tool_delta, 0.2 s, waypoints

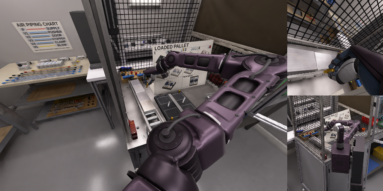R 23 333 463, -13 99 6, -89 -14 43, 5, tips 12 29 104, 20 46 105, 5 47 105, -8 36 47, -18 35 43. Base. Head -60 43. Camera 448, 0 68 73, 100 0 0

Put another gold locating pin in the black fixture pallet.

R489449494501496495495t501507498i499495498m500497499r500499500l500500500 B500500500
